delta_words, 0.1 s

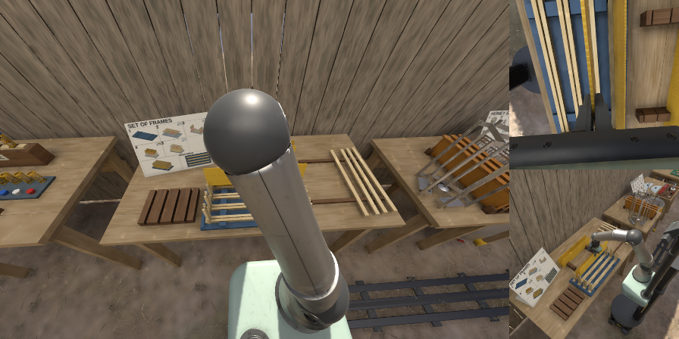R 5 553 462, 0 100 0, -7 0 100, 3. Base. Camera 761, 0 77 64, 100 0 0

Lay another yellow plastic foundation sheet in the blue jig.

R down 5 close 3 B500500500
